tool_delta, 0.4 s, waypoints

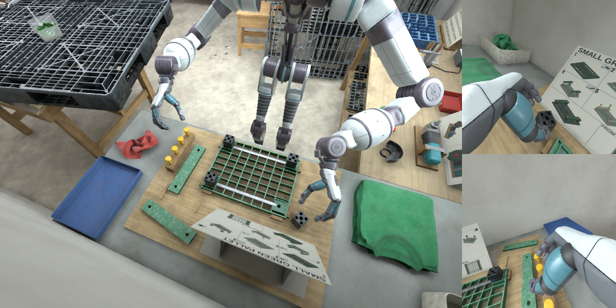R -292 734 636, 46 71 -54, -76 0 -64, 60, tips 22 18 153, 30 98 155, 6 98 155. L 275 837 260, -60 67 -43, -59 -1 81, 62, tips 21 -16 153, 30 -99 155, 6 -99 154. Base. Camera 1726, -4 85 53, 100 5 0

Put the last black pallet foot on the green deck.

R500500500t500499500i500500500m500499500 L487500562501500501500t500500500i500500500m500500500 B500500500
